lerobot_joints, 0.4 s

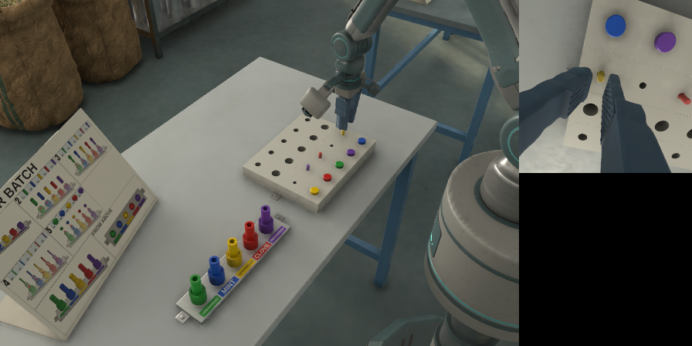R joints 29 38 114 1 28 -14, 467 -237 78, 1 0 -100, 26 97 1, 16. Torso joints 269. Base. Camera 220 849 929, 31 -66 -68, -92 -40 -4
{"j1.pos": 28.6, "j2.pos": 38.2, "j3.pos": 113.8, "j4.pos": 0.8, "j5.pos": 27.7, "j6.pos": -14.5, "grip.pos": 18, "t1.pos": 268.8, "forward.pos": 0.0, "left.pos": 0.0, "turn_left.pos": 0.0}

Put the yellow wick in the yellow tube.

{"j1.pos": 28.8, "j2.pos": 41.3, "j3.pos": 113.6, "j4.pos": 0.9, "j5.pos": 24.8, "j6.pos": -14.7, "grip.pos": 18, "t1.pos": 268.8, "forward.pos": 0.2, "left.pos": 0.1, "turn_left.pos": 0.0}
